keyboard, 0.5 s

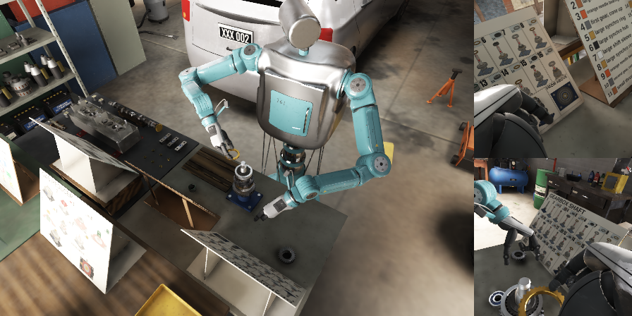R -60 829 797, 50 87 -2, -4 0 -100, 27, tips 16 20 125, 16 78 125, 7 45 63. L 70 973 594, -27 91 33, 77 0 64, 55, tips 16 1 125, 15 -95 126, 6 -43 74. Base. Camera 1105, -3 74 68, 100 4 0

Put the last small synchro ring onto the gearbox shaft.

R> d40 s31 e2 x15
